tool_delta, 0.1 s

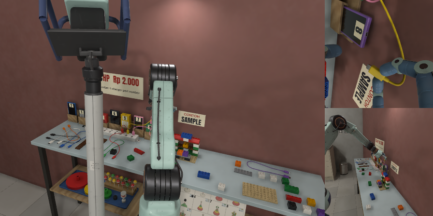R 57 594 1317, 30 64 71, 39 -76 52, 48, tips 0 -71 138, 12 4 129, -12 5 129. Base. Camera 829, 1 39 92, 100 -4 0

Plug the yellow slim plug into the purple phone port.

R500500500500500500490t500492500i491499495m509498495
